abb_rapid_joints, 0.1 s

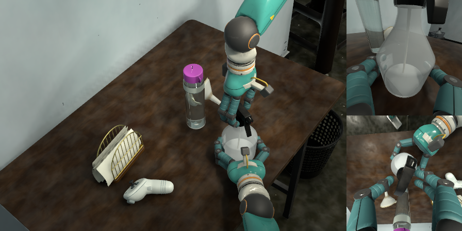R joints 3 141 15 123 -53 55 172, 394 -294 157, -1 0 -100, 67 74 -1, 43, tips 0 -31 145, 12 30 147, -12 30 146. L joints 82 17 -81 85 -147 2 -65, 392 -298 33, 4 -98 -21, -100 -4 1, 79, tips 0 50 145, 12 -46 147, -12 -46 147. Torso joints 389. Camera 512 430 963, 4 -67 -74, -100 3 -8
T_ROB_R: MoveAbsJ [3.2,141.5,14.9,122.9,-53.3,55.1,171.7], vmax, fine, tool0;
T_ROB_R: g_MoveTo 43.0;
T_ROB_R: Set_thumb [0.0,-30.5,145.0];
T_ROB_R: Set_index [11.5,29.6,146.7];
T_ROB_R: Set_middle [-11.5,29.5,146.5];
T_ROB_L: MoveAbsJ [82.2,16.9,-80.6,85.2,-147.3,2.2,-65.2], vmax, fine, tool0;
T_ROB_L: g_MoveTo 79.2;
T_ROB_L: Set_thumb [0.0,50.2,145.1];
T_ROB_L: Set_index [11.5,-45.9,146.5];
T_ROB_L: Set_middle [-11.5,-46.3,146.5];
Set_torso [389.1];

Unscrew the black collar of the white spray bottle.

T_ROB_R: MoveAbsJ [0.3,142.0,14.9,123.8,-55.2,51.8,172.8], vmax, fine, tool0;
T_ROB_R: g_MoveTo 42.8;
T_ROB_R: Set_thumb [0.0,-30.6,145.0];
T_ROB_R: Set_index [11.5,29.7,146.7];
T_ROB_R: Set_middle [-11.5,28.8,146.4];
T_ROB_L: MoveAbsJ [82.1,16.9,-80.6,85.2,-147.3,2.1,-65.1], vmax, fine, tool0;
T_ROB_L: g_MoveTo 64.3;
T_ROB_L: Set_thumb [0.0,21.3,142.1];
T_ROB_L: Set_index [11.5,-20.0,142.5];
T_ROB_L: Set_middle [-11.5,-21.4,143.5];
